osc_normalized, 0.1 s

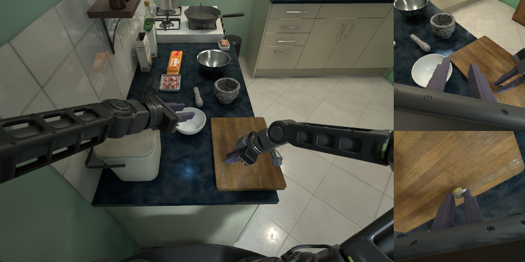R 474 -133 53, 23 46 -86, -90 45 0, 18. L 517 26 263, 65 -54 -54, -71 -69 -16, 33. Camera 50 -2 705, 66 -1 -75, -2 -100 0

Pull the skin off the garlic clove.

[-0.008, -0.019, 0.052, -0.005, -0.071, 0.060, 0.81, -0.007, -0.055, -0.035, -0.010, -0.006, -0.080, 0.39]
